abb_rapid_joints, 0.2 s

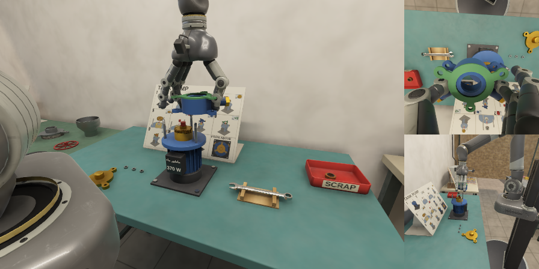R joints 16 4 31 117 -22 69 -115, 476 100 262, 2 0 -100, -38 93 -1, 75, tips 0 -52 176, 30 94 176, 0 46 178, -30 103 174. Torso joints 732. Camera 104 -285 371, 66 66 -36, 70 -71 -2
MoveAbsJ [16.2,3.9,31.0,116.6,-21.7,69.5,-115.3], vmax, fine, tool0;
g_MoveTo 74.6;
Set_thumb [0.0,-51.8,175.8];
Set_index [30.3,94.1,175.8];
Set_middle [0.0,46.1,178.0];
Set_ring [-30.3,102.5,173.6];
Set_torso [731.5];

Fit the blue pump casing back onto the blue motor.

MoveAbsJ [12.4,5.7,33.1,114.8,-22.9,69.8,-108.1], vmax, fine, tool0;
g_MoveTo 59.8;
Set_thumb [0.0,-28.4,171.9];
Set_index [30.3,94.2,175.8];
Set_middle [0.0,11.2,169.0];
Set_ring [-30.3,107.6,170.0];
